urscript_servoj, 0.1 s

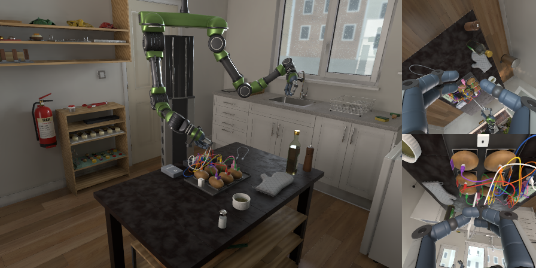R joints 0 11 80 58 -60 153, 578 -46 1000, -10 64 -76, -91 -37 -19, 0, tips 0 -6 128, 12 -2 126, -12 13 131. L joints 62 28 101 63 -104 134, 450 602 1237, 30 -20 -93, 90 -27 34, 34, tips 0 27 129, 12 -25 131, -12 -25 131. Torso joints 808. Base. Camera 1840 -630 1549, -87 37 -32, 39 92 2
servoj([-0.0050, 0.1976, 1.3876, 1.0087, -1.0409, 2.6657]) # right
rq_move(255) # right
set_thumb([0.000, -0.006, 0.128]) # right
set_index([0.012, -0.002, 0.126]) # right
set_middle([-0.012, 0.013, 0.131]) # right
servoj([1.0789, 0.4939, 1.7589, 1.0938, -1.8067, 2.3347]) # left
rq_move(186) # left
set_thumb([0.000, 0.027, 0.129]) # left
set_index([0.012, -0.025, 0.131]) # left
set_middle([-0.012, -0.025, 0.131]) # left
set_torso([0.808])
set_base([0.000, 0.000, 0.0000])

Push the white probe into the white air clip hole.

servoj([0.0325, 0.1752, 1.2431, 1.0529, -0.8779, 2.5719]) # right
set_thumb([0.000, 0.009, 0.118]) # right
set_index([0.012, -0.009, 0.121]) # right
set_middle([-0.012, -0.011, 0.112]) # right
servoj([1.0787, 0.4945, 1.7573, 1.0937, -1.8065, 2.3341]) # left
rq_move(185) # left
set_thumb([0.000, 0.026, 0.129]) # left
set_index([0.012, -0.024, 0.130]) # left
set_base([0.000, 0.000, 0.0001])
